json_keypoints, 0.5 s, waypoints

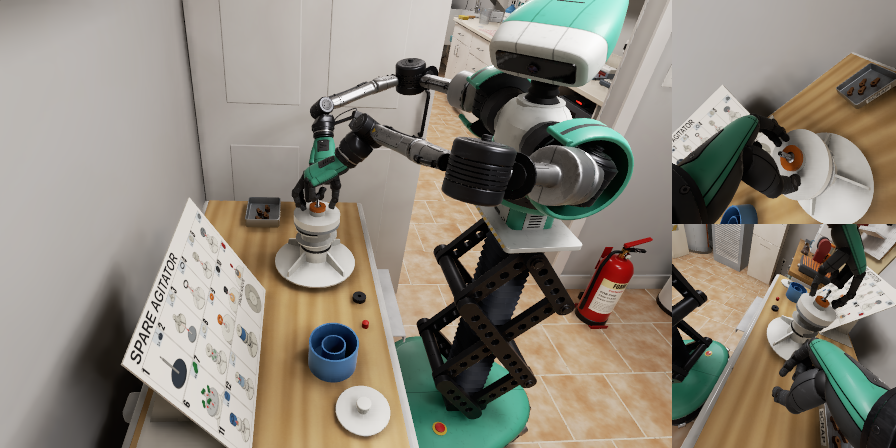R 450 -190 139, -21 4 -98, 17 99 0, 8, tips 15 30 124, 15 63 125, 6 43 74, -10 40 66, -22 39 60. L 510 24 204, 1 0 -100, -100 -1 -1, 53, tips 15 -13 124, 24 -80 126, 6 -80 125, -10 -40 66, -21 -39 59. Base. Camera 570 923 751, -10 -83 -56, -99 8 6
{"right": {"points": [475.5, -195.2, 255.8, 448.1, -204.3, 138.5, 452.8, -176.5, 138.6], "thumb": [14.8, 30.1, 124.0], "index": [15.4, 63.4, 125.4], "middle": [6.1, 43.3, 73.8], "ring": [-9.6, 40.2, 66.1], "little": [-21.7, 39.2, 59.8]}, "left": {"points": [508.9, 23.5, 323.9, 473.5, 23.7, 203.6, 546.1, 24.0, 204.1], "thumb": [15.3, -12.9, 124.2], "index": [24.1, -80.4, 125.6], "middle": [6.0, -80.5, 125.1], "ring": [-10.3, -40.3, 65.7], "little": [-21.2, -38.9, 59.1]}, "base": [0.0, 0.0, 0.000]}

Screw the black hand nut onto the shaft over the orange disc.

{"right": {"points": [475.2, -195.0, 255.8, 447.9, -204.2, 138.5, 452.6, -176.3, 138.6], "index": [14.6, 63.8, 125.2], "middle": [6.0, 43.2, 73.9], "ring": [-9.6, 40.2, 65.8], "little": [-21.6, 39.2, 59.8]}, "left": {"points": [471.7, 69.7, 375.7, 436.3, 69.9, 255.5, 508.9, 70.3, 256.0], "thumb": [14.5, -12.4, 124.2], "index": [24.1, -80.6, 125.6], "middle": [5.9, -80.6, 125.1], "ring": [-10.3, -40.0, 65.8], "little": [-20.7, -39.0, 59.3]}}
